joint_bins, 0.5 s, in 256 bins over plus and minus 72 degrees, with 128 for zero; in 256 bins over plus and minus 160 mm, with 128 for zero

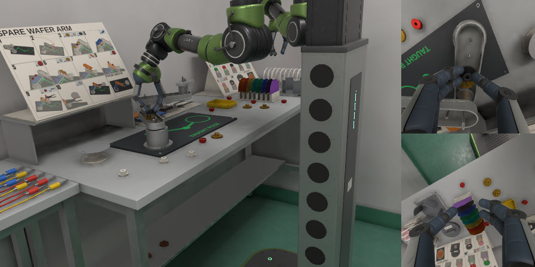R joints 40 -14 131 -38 -100 -122, 261 -460 232, 0 0 -100, 36 93 0, 39, tips 0 -29 145, 12 28 146, -12 28 147. L joints -12 -12 110 -37 -82 -113, 421 213 119, 0 0 -100, 58 82 0, 14, tips 0 14 145, 12 -16 147, -12 -17 147. Torso joints 816. Base. Camera -429 1112 403, 56 -77 -30, -82 -57 -6

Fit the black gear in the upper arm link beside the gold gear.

128 128 128 128 128 128 80 128 128 128 128 128 128 128 128 128 127 130 124 126 124 136 0 128 128 128 128 128 128 128 128 128 128 128 128 128
